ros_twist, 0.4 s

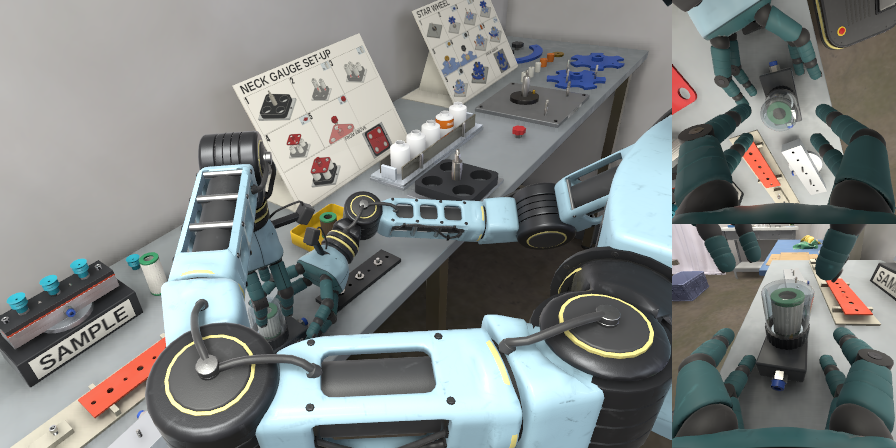R 506 175 37, -5 94 -34, 100 5 0, 103, tips 19 -60 131, 19 60 131, -19 51 135, -19 -42 135. L 501 214 120, 4 -3 -100, -93 37 -5, 66, tips 19 41 131, 19 -42 131, -19 -44 130, -19 39 131. Base. Camera 28 540 608, 58 -60 -56, -76 -65 -9

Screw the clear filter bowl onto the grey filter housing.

right_twist: {linear: {x: 0.005, y: -0.089, z: 0.136}, angular: {x: -0.15, y: 0.00, z: -0.10}}
right_gripper: {position: 0.104}
right_thumb: {thumb_x: 0.000, thumb_y: 0.000, thumb_z: 0.000}
right_index: {index_x: 0.000, index_y: 0.000, index_z: 0.000}
right_middle: {middle_x: 0.000, middle_y: 0.003, middle_z: -0.002}
right_ring: {ring_x: 0.000, ring_y: -0.022, ring_z: -0.007}
left_twist: {linear: {x: -0.040, y: 0.039, z: 0.060}, angular: {x: -0.48, y: -0.50, z: -0.01}}
left_gripper: {position: 0.064}
left_thumb: {thumb_x: 0.000, thumb_y: 0.000, thumb_z: 0.000}
left_index: {index_x: 0.000, index_y: 0.002, index_z: 0.000}
left_middle: {middle_x: 0.000, middle_y: 0.007, middle_z: 0.001}
left_ring: {ring_x: 0.000, ring_y: 0.000, ring_z: 0.000}
cmd_vel: {linear: {x: 0.000, y: 0.000}, angular: {z: 0.000}}
